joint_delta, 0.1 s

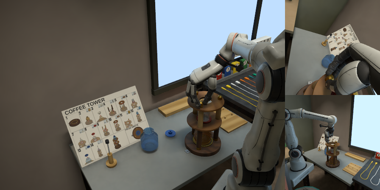R joints 53 -13 115 7 98 -129, 371 -192 309, -1 0 -100, 77 64 0, 11, tips 20 50 176, 34 80 178, 9 84 178, -14 61 79, -31 60 72. Torso joints 396. Base. Camera -84 663 935, 59 -62 -52, -75 -66 -7

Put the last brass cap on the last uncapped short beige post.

R500498503501498500489t502512496i499495498m499492496r500500500l501500500
